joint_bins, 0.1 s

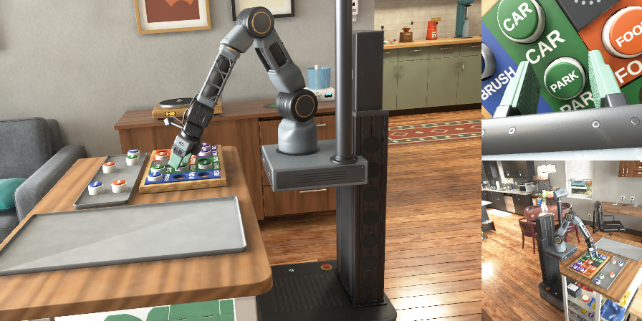R joints -21 20 127 -68 24 -71, 479 83 859, 47 -23 -85, -45 -90 -1, 55. Torso joints 440. Base. Camera 337 1562 1291, -4 -96 -29, -100 6 -7

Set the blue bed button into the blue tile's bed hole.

131 129 123 137 131 119 149 128 128 128 128
